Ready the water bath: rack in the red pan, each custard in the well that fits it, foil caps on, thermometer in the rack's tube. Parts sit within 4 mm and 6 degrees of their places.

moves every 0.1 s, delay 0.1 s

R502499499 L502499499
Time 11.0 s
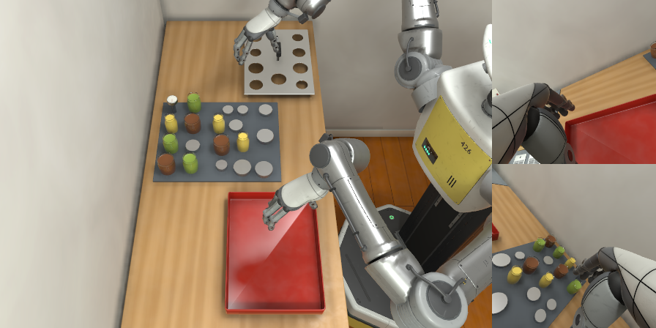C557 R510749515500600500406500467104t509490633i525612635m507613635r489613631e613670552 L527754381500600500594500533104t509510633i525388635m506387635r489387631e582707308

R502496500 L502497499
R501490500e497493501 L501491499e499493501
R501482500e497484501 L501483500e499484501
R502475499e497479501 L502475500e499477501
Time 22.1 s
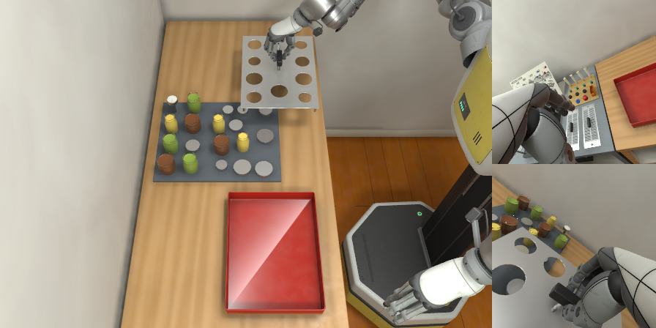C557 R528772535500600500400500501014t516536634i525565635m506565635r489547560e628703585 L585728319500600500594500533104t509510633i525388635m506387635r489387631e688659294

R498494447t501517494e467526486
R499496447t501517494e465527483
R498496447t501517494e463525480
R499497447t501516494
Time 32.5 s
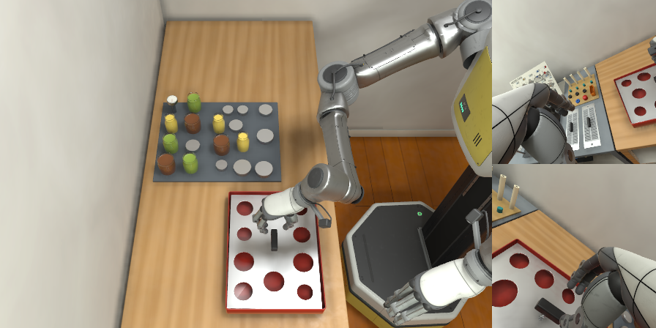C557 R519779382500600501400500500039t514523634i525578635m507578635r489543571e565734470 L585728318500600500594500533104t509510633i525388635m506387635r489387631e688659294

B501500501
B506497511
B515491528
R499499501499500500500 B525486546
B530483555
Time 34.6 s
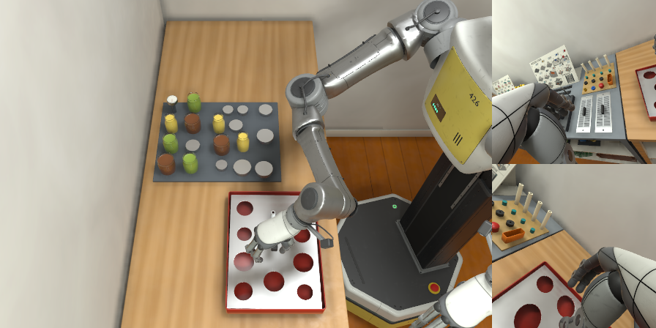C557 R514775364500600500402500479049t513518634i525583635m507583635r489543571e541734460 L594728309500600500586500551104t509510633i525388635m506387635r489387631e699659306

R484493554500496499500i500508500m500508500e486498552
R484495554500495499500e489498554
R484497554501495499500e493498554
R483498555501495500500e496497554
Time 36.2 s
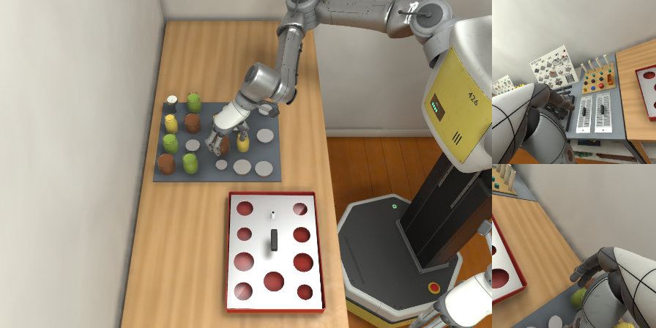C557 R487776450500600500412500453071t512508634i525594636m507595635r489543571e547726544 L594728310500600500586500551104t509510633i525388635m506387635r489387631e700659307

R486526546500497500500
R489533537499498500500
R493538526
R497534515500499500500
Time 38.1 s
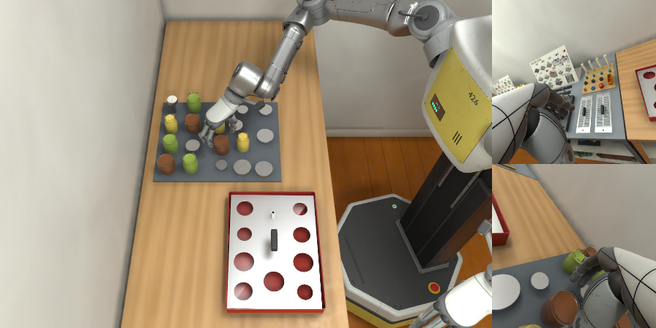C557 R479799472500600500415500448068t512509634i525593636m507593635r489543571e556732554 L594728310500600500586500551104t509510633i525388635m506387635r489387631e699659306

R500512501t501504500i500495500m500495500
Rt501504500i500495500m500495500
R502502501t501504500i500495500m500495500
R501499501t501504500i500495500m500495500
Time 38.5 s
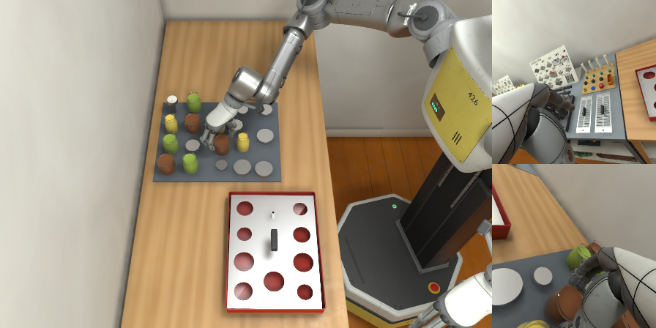C557 R479803472500600500415500448058t512513634i525587636m507587635r489543571e557735552 L594728310500600500586500551104t509510633i525388635m506387635r489387631e699659306

Rt501504500i500495500m500495500
Rt501504500i500495500m500495500
Rt500500499i500499500m500499500
Rt500508499i500497499m500497499r500500499
Rt501517498i499493499m500493498r500500497
Rt502523496i499490498m500490497
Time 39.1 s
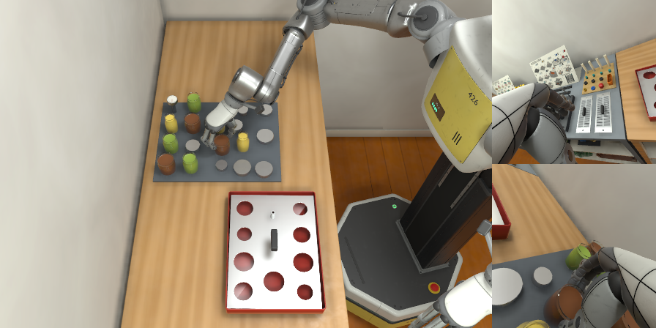C557 R479803472500600500415500448049t513517634i526581635m507582635r489543571e557735553 L594728310500600500586500551104t509510633i525388635m506387635r489387631e699659306

Rt501522496r500500497
Rt502522496i499488498m500488497r500500497
R501498500t501522496r500500497
R501491500t501522496r500500497
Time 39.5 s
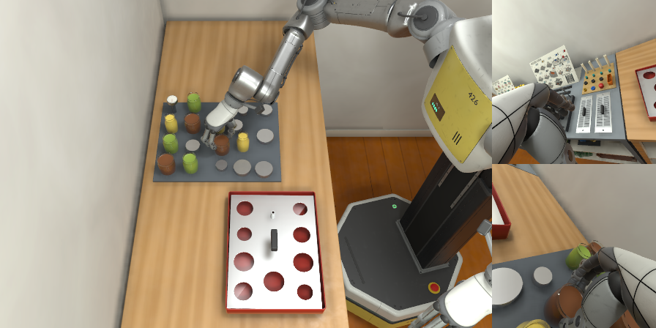C557 R479803473500600500415500448047t513518634i526581635m507582635r489543567e557735553 L594728310500600500586500551104t509510633i525388635m506387635r489387631e699659306

R501482499t501522496r500501497
R503471494t502523496r500501497e493481501
R506463487500499500500t502523495r500501497e491480499
R509460475500497500500t502523495r500501498e488483493
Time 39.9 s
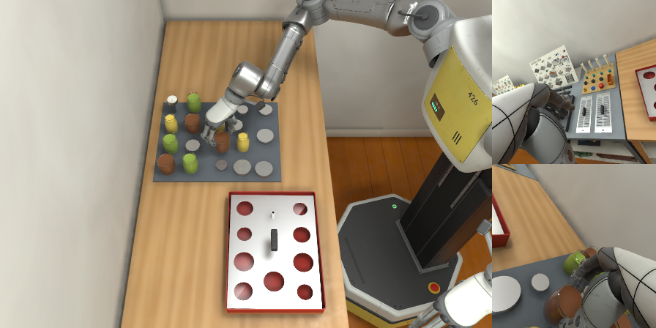C557 R479797472500600500414500448047t513518634i526581635m507581635r489544563e556731553 L593728310500600500586500551104t509510633i525388635m506387635r489387631e699659306

R513463464500496499500t502523495e485489486
R516470455500495500500t502522496r500502499e482494479
R517477452500494500500t502522496
R518483449500493500500t502522496
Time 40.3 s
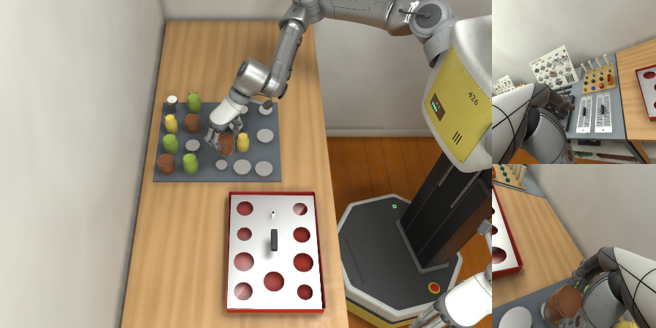C557 R484783458500600500417500444047t513518634i526581635m507581635r489546561e550726549 L594728310500600500586500551104t509510633i525388635m506387635r489387631e699659306

R519486448500493500500t502522496 L501499501
R519490447500492500500t502522496
R519492447500492499500t502522496
R519494447499491500500t502523496e483503460
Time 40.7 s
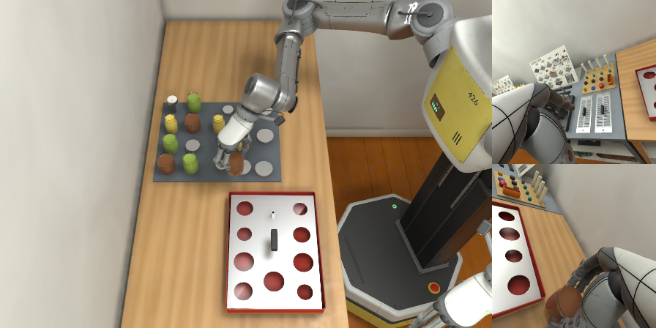C557 R492777434500600500424500435047t513518634i526581635m507581635r489547560e543728536 L593728310500600500586500551104t509510633i525388635m506387635r489387631e699659306

R519495448499491500500t502522496e485502460
R519497448499491500500t502523496e487504458
R519498448499492500500t502523496e489505456
R519498448500492500500t502523496e491505455
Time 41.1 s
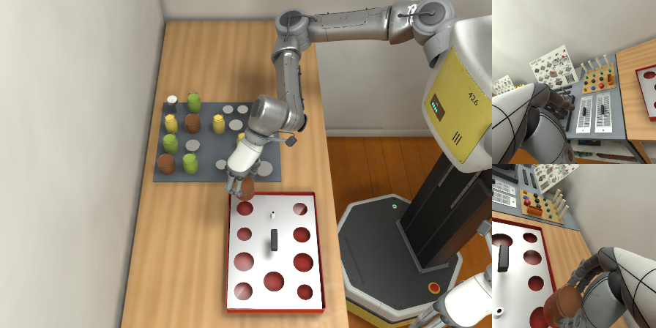C557 R498776414500600500432500427047t513518634i526581635m507581635r489547560e537729520 L593728310500600500586500551104t509510633i525388635m506387635r489387631e699659306

R519498448500491501500t502523495e492502454
R519498448499491501500t502523495e494501453
R519498448499492500500t502523495e497500453
R519498448499493500500t502522496e499500451
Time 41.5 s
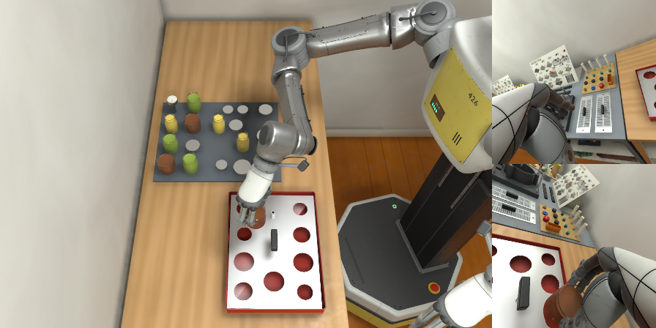C557 R506776392500600501441501419047t513518634i526581635m507581635r489547560e533730501 L593729309500600500586500551104t509510633i525388635m506387635r489387631e699659306

R519498448499493500500t502522496e501499450
R519499449499494501500t502522495e504499451
R517500453499494501500t502522495
R514507461499496501500t502522496
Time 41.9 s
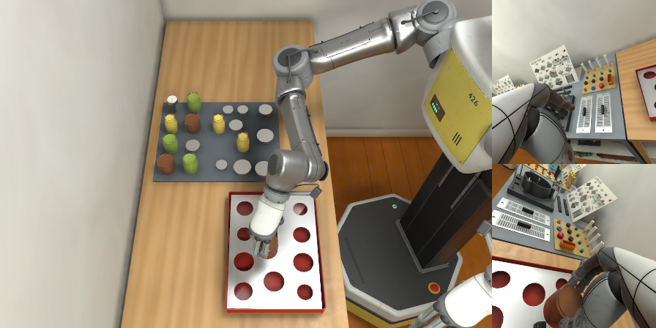C557 R513776370501600501450501414047t513518634i526581635m507581635r489547560e534730481 L593728309500600500586500551104t509510633i525388635m506387635r489387631e699659306

R511517471499497500500t502522496
R508526482t502522496
R504532491t502523496
R502528497t502523496
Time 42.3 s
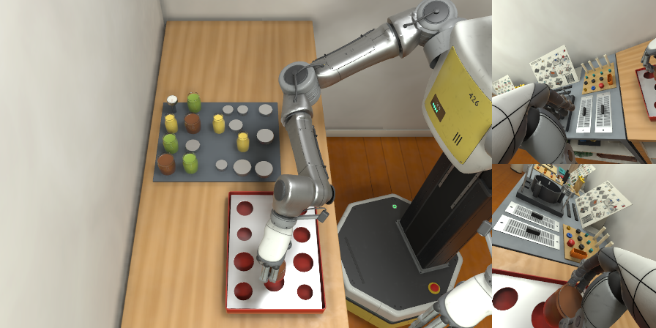C557 R518785356501600501454501411047t513518634i526581635m507581635r489547560e538733468 L594728309500600500586500551104t509510633i525388635m506387635r489387631e699659306

R500520501t502523496
R501510502t502523496
Rt502523495
Rt502523495
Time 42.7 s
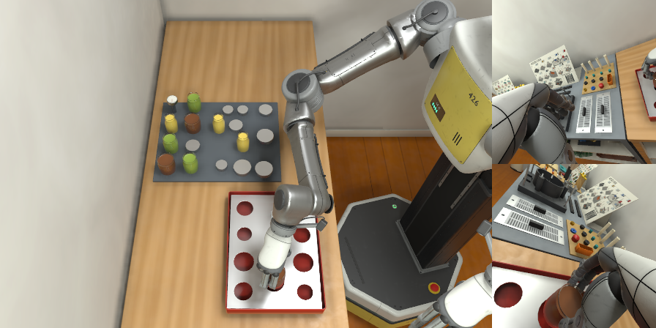C557 R518792355500600500454500411047t513518634i526581635m507581635r489547560e540738466 L594728310500600500586500551104t509510633i525388635m506387635r489387631e699659306

Rt502523495
Rt502522496
Rt502522496
R500498502t502522496
R500498503t502522495
Rt502523495
Rt502523496
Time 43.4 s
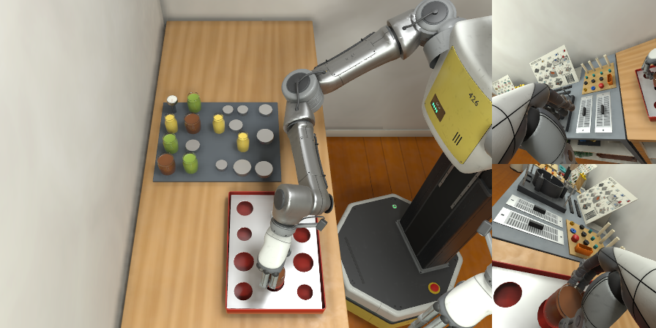C557 R518792355500600500454500411047t513518634i526581635m507581635r489547560e540738467 L594728310500600500586500551104t509510633i525388635m506387635r489387631e699659306

Rt502522496
Rt502522496
R502500501t502523496
R502504501t502523496
R502509501t502523495
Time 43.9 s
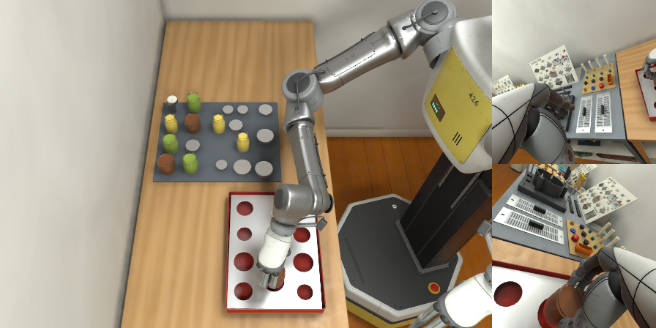C557 R518793356500600500454500411047t513518634i526581635m507581635r489547560e540738467 L594728310500600500586500551104t509510633i525388635m506387635r489387631e699659306

R501511501t502523495
R501511502t502523495
R501509502t502522496
R501510501t502522496e502502497
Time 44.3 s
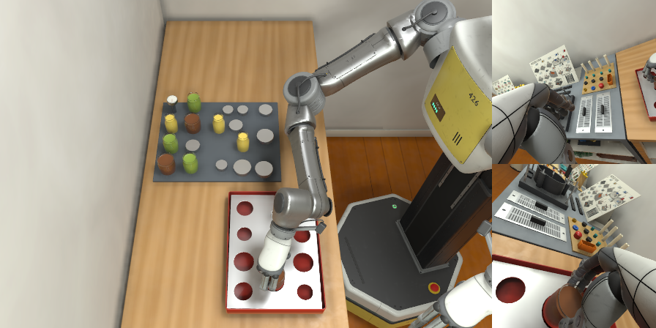C557 R518798356501600500454500411047t513518634i526581635m507581635r489547560e542741467 L594728310500600500586500551104t509510633i525388635m506387635r489387631e699659306

R501513501t502522496
R501513501t502523495
R502509501t502523495
R502504501t502523496
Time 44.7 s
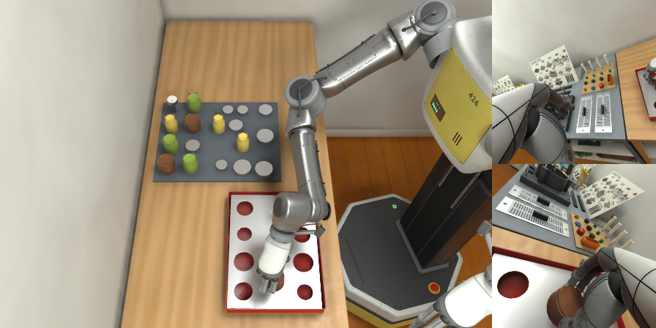C557 R518803356500600500454500411047t513518634i526581635m507581635r489547560e543743466 L594728310500600500586500551104t509510633i525388635m506387635r489387631e699659306

R501501502t502522496
Rt502522496
Rt502522495
Rt502522495
Rt501511498i499494499m500494498
Rt500500501i500500501m500499500
Rt500499500i500501500m500501500
hold
Ri500501500m500501500
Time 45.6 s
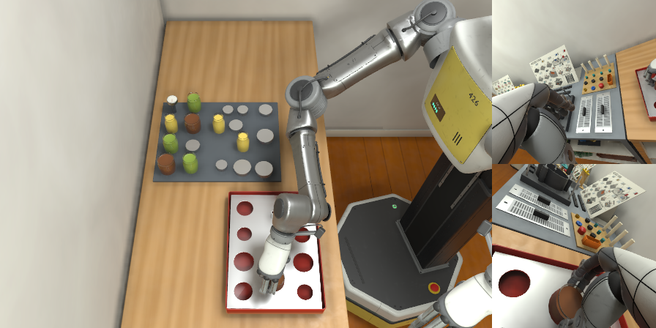C557 R519804356500600500454500411051t513516634i526582636m507583635r489547560e543744466 L594728310500600500586500551104t509510633i525388635m506387635r489387631e699659306

Rt500499500i500501500m500501500
Rt499496500i500505500m500505500
Rt499492500i500508500m500509500r500498505
R501493501t499491500i500510500m500510500r500497507
R501485501t499495500r500497507
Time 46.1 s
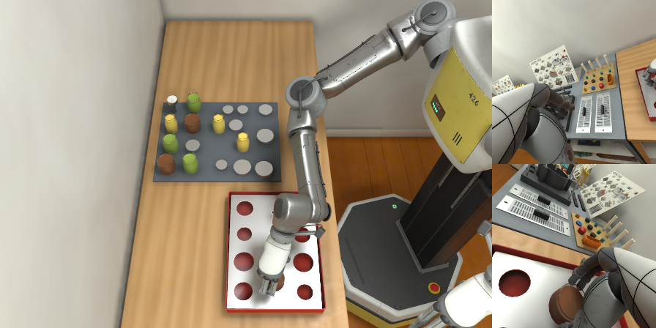C557 R519804356500600500454500411060t512512634i526588636m507588635r489546561e543744466 L594728310500600500586500551104t509510633i525388635m506387635r489387631e699659306

R498474504r500499506
R494465509
R485463519500502500500
R476471531500504500500r500500501
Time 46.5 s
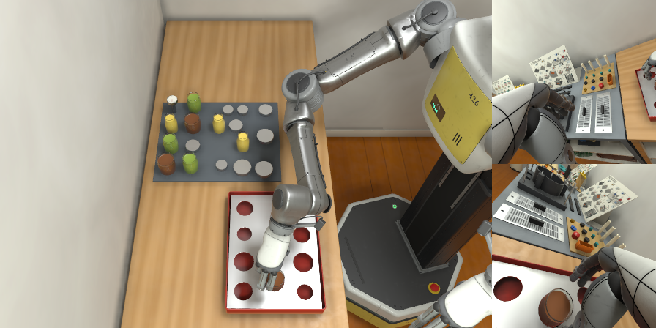C557 R517795357500600500454500411072t511507634i526594636m507595635r489543570e540740468 L594729309500600500586500551104t509510633i525388635m506387635r489387631e699659306

R469482539500505500500e487485530
R465491542501506500500e490488531
R464496543501507500500
R465499543500507500500
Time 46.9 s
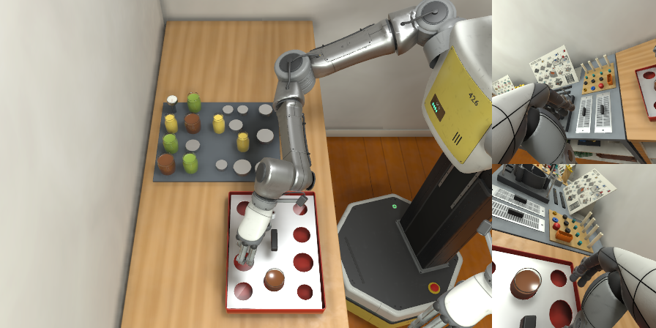C557 R505787371500600500448500415072t511507634i526594636m507595635r489543571e535734481 L593728310500600500586500551104t509510633i525388635m506387635r489387631e699659306

R465499544500507500500
R465499544500508500500
R464499543500509500500
R464499543500509500500
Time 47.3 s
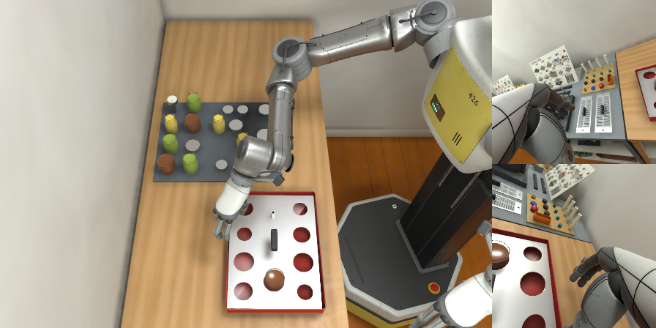C557 R489787391500600500438500422072t511507634i526594636m507595635r489543571e534733493 L594728310500600500586500551104t509510633i525388635m506387635r489387631e699659306

R465500544500509500500e499493522
R465499544500509500500
R464498543500508500500
R464499543500508500500
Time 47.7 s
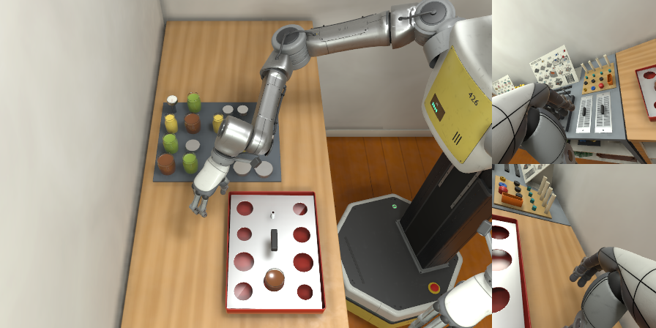C557 R475787406500600500429500429072t511507634i526594636m507595635r489543571e534731504 L594728310500600500586500551104t509510633i525388635m506387635r489387631e699659306

R465500544500509500500
R465501544500509501500
R465501544501508501500
R465503543501508500500
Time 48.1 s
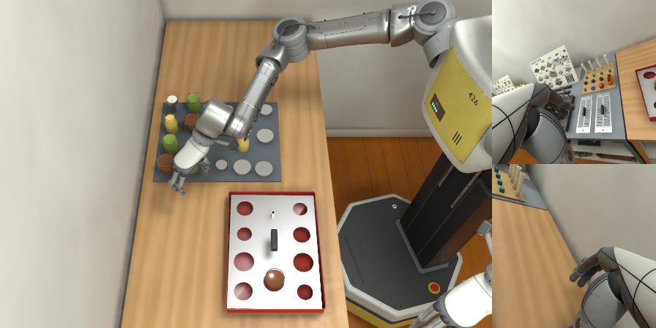C557 R460787424500600499421500438072t511507634i526594636m507595635r489543571e535729510 L594728310500600500586500551104t509510633i525388635m506387635r489387631e699659306

R465504543500507500500e498494501
R465505543500507501500e498495499
R466507541500506501500e498497493
R469512538500505501500
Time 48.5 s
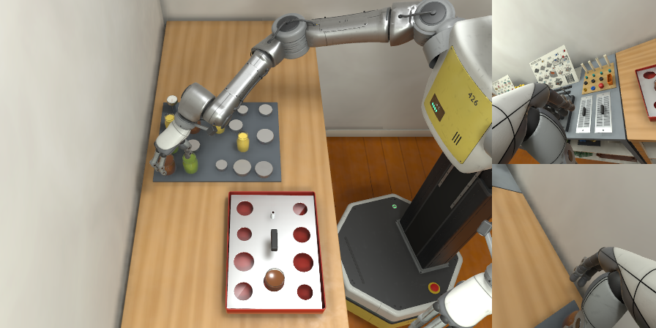C557 R444789443501600500415501447072t511507634i526594636m507595635r489543571e534727512 L593728310500600500586500551104t509510633i525388635m506387635r489387631e700659307

R477515529500504501500
R488517517
R496513507
hold
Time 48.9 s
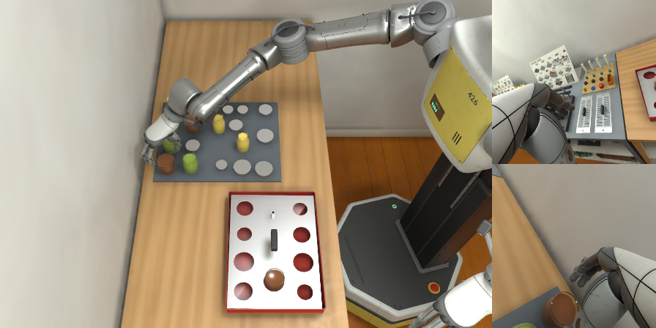C557 R435796453501600500413500451072t511507634i526594636m507595635r489543571e534729507 L593728310500600500586500551104t509510633i525388635m506387635r489387631e700659307

R502501501
hold
hold
hold
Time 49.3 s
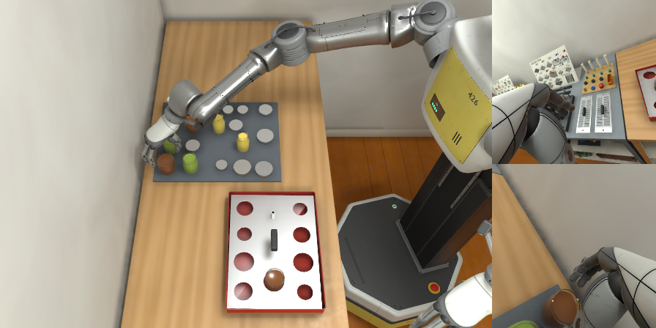C557 R435797453500600500413500451072t511507634i526594636m507595635r489543571e534730507 L594728310500600500586500551104t509510633i525388635m506387635r489387631e700659307

hold
R501499500
R502499500
hold
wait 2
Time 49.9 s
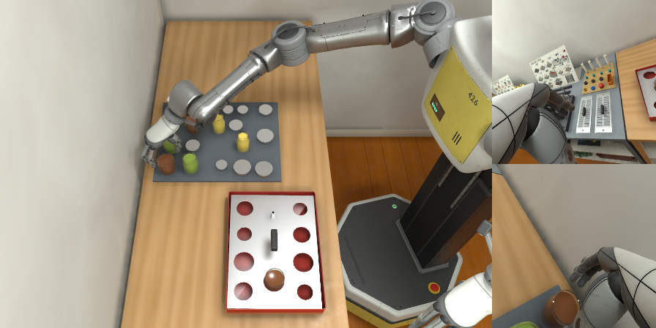C557 R435797453500600500413500451072t511507634i526594636m507595635r489543571e534730506 L594728310500600500586500551104t509510633i525388635m506387635r489387631e700659307

R500506502t500503500i500497500m500496500
R500513503t501504500i500496500m500495500
R501515502t501504500i500496500m500495500
R501511502t501504500i500495500m500495500
R501506501t501504500i500495500m500495500
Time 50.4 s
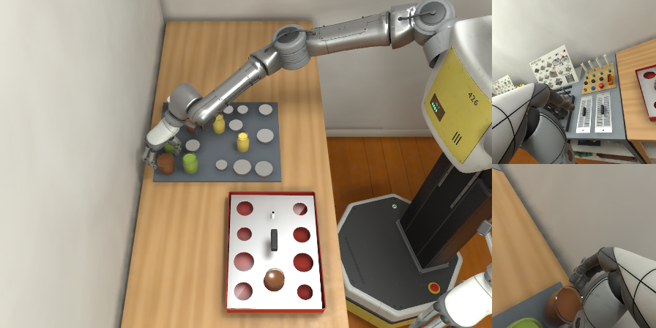C557 R435801454500600500413500451064t512511634i526591636m507590635r489543571e534732504 L593728310500600500586500551104t509510633i525388635m506387635r489387631e700659307

Rt501504500i500495500m500495500
Rt501504500i500495500m500495500
Rt501504500i500495500m500495500
Rt501504500i500494500m500495500
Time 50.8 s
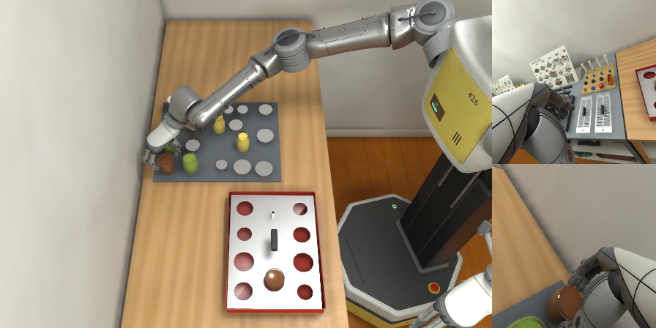C557 R435803453500600500413500451053t513515634i526584636m507584636r489543571e534733503 L594728310500600500586500551104t509510633i525388635m506387635r489387631e700659307

Rt500499500i500494500m500499500
Rt500504499i499498499m500498499
Rt501514498i499495499m500494498r500500498
Rt502522496i499492498m499491497r500500497
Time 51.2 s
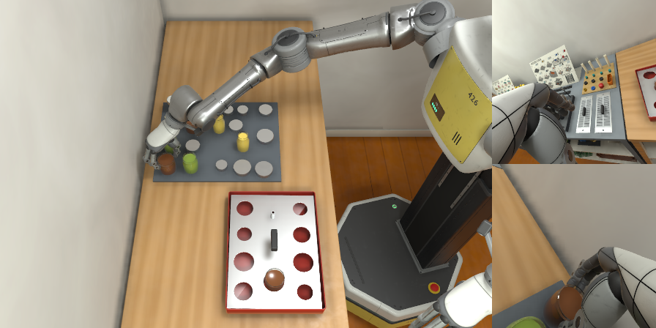C557 R435803453500600500413500451050t513515634i526580636m507582636r489543571e534733503 L594728310500600500586500551104t509510633i525388635m506387635r489387631e700659307

Rt502523496i499490498m499490497r500500497
Rt502523496i499489498m500489497r500500497
R502497501t501522496r500500497
R502491501t501522496r500500497
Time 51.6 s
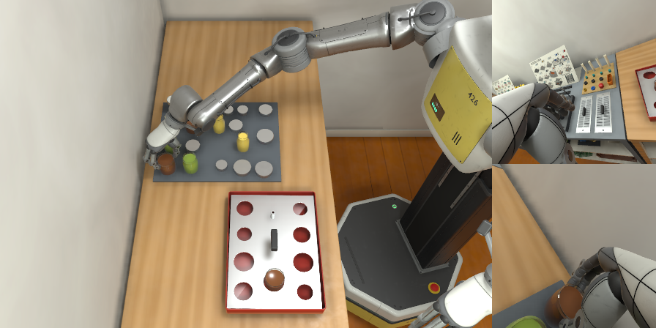C557 R435803454500600500413500451047t513518633i526580635m506581635r489543568e535733503 L593728310500600500586500551104t509510633i525388635m506387635r489387631e700659307

R502482501t501522496i498489498r500501497
R504469499t501522496r500501497
R507459497t501522496r500501497
R513452492500499500500t501522496e497478519
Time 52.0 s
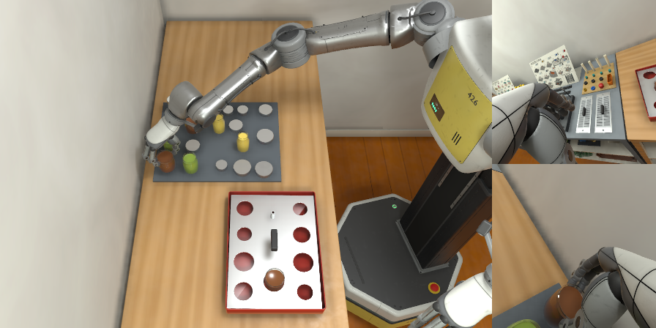C557 R435797453500600500413500451047t513518634i526580635m507581635r489544563e534730507 L593728310500600500586500551104t509510633i525388635m506387635r489387631e700659307

R520452486500497500500t501522496r500501498e497477519
R529462479500496499500t501522496e499483516
R536473473500495499500t501522496r499502499e501491512
R541485468500494499500t501522496e502497508
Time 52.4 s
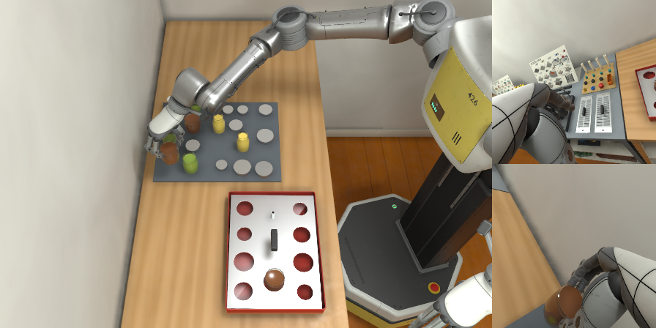C557 R442780448499600500414500449047t513518634i526580635m507581635r489545561e534722516 L594728310500600500586500551104t509510633i525388635m506387635r489387631e700659307

R544493466499493499500t501522496e502502505
R546499465499492499500t501522496e501505501
R546499464500491499500t501522496
R547499464500491499500t501522496
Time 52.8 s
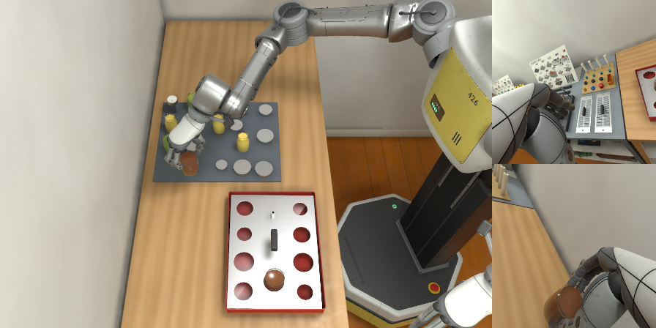C557 R459776434499600500419499441047t513518634i526580635m507581635r488547560e535722520 L593728310500600500586500551104t509510633i525388635m506387635r489387631e700659307

R546499464500491499500t501522496
R546500465500491499500t501522496
R545499465500490499500t501522496
R546499465499490499500t501522496
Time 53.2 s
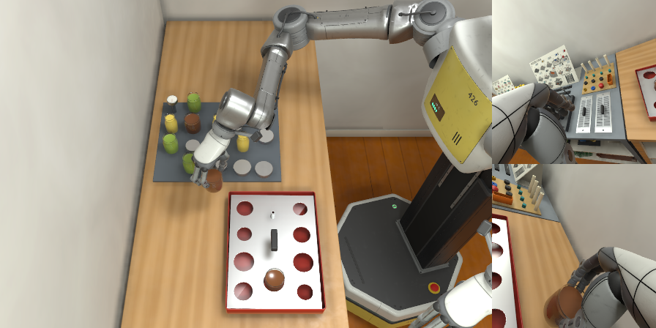C557 R478776419500600501427500432047t513518634i526580635m507581635r488547560e535725517 L594728310500600500586500551104t509510633i525388635m506387635r489387631e700659307

R545499466499490500500t501522496e497504483
R546499466500491500500t501522496
R545498465500491500500t501522496i499489498
R545499465500491499500t501522496
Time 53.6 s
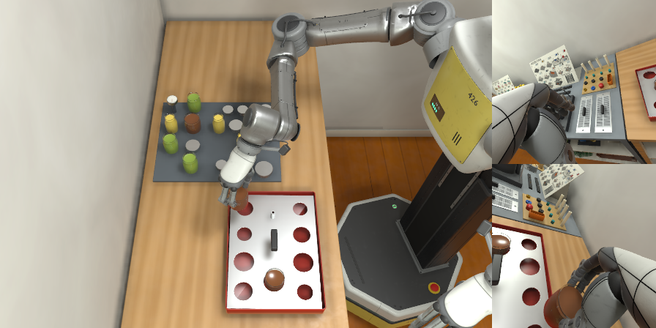C557 R494776406499600500436500423047t513518634i526580635m507581635r488547560e534727511 L593728310500600500586500551104t509510633i525388635m506387635r489387631e700659306

R545499466500491499500t501522496
R545498466500491499500t501522496
R545498466499492500500t501522496
R545499466499493500500t501522496e501505468
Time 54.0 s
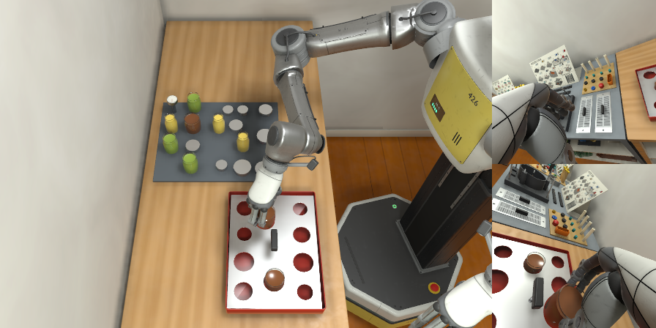C557 R514776389500600501448501415047t513518634i526580635m507581635r488547560e533730500 L593728310500600500586500551104t509510633i525388635m506387635r489387631e699659306

R545503466499493500500t501522496e502505466
R541510469500494500500t501522496
R536518474500495499500t500522496
R526526482t500522496
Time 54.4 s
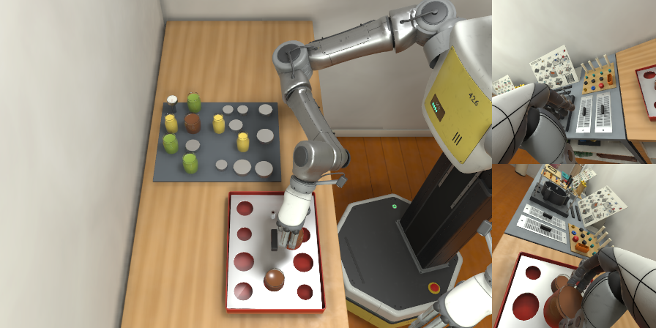C557 R532778375500600500456500410047t513518634i526580635m507581635r488547560e534733487 L594729310500600500586500551104t509510633i525388635m506387635r489387631e699659306

R516530489499498500500t500522496
R508526496t500522496
R503519500t500522496
R501509502t500522496
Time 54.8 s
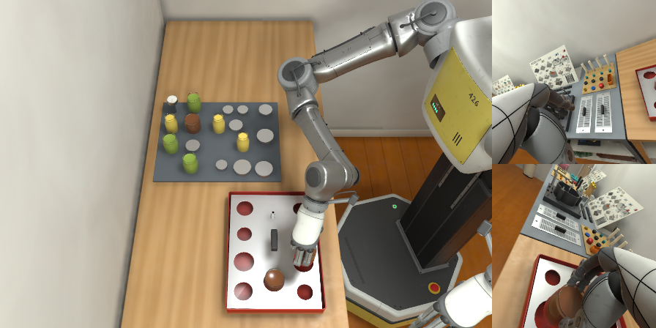C557 R540790369500600500459500409047t513518634i526580635m507581635r488547560e538742481 L593728310500600500586500551104t509510633i525388635m506387635r489387631e699659306

Rt500522496
R500498501t500522496
Rt500522496
Rt500522496
Rt500522496m499489498
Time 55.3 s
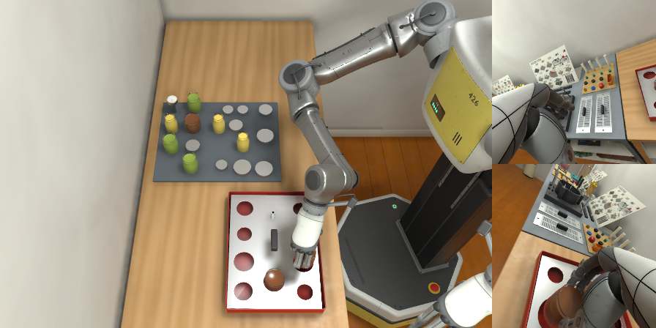C557 R540792369500600500459500409047t513518634i526580635m507581635r488547560e539743481 L594728310500600500586500551104t509510633i525388635m506387635r489387631e699659306

R500498502t500522496
Rt500522496
Rt500522496
Rt500523496
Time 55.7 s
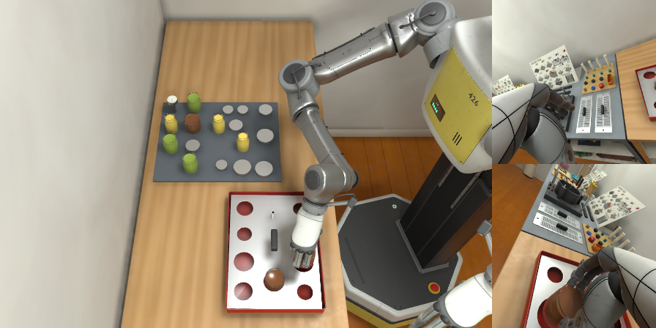C557 R540792369500600500459500409047t513518634i526580635m507581636r488547560e539743482 L594728310500600500586500551104t509510633i525388635m506387635r489387631e699659306

Rt500523496
Rt500522496
R501500501t500522496m500489497
R501505501t500522496
R501509501t500522496
R501511501t500522496
